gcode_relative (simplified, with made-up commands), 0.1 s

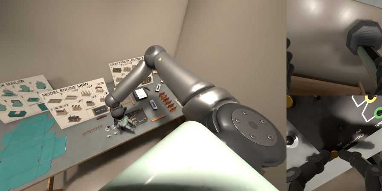R 439 -88 59, 1 -1 -100, -68 -73 0, 11, tips 0 -15 145, 23 82 143, 0 14 147, -23 82 143. L 317 485 385, 0 0 -100, 0 -100 0, 126, tips 0 76 145, 23 -74 147, 0 -74 147, -23 -74 147. Base. Head -34 49. Camera 118 -41 742, 54 -37 -75, -57 -82 0

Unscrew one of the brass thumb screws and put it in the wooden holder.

T1 G91 G1 X-0.1 Y-0.4 Z-0.1 A0.2 B0.0 C-12.6 S11.6
T1 M100 (middle) 0.0 0.9 0.2
T2 G91 G1 X0.1 Y-0.4 Z0.2
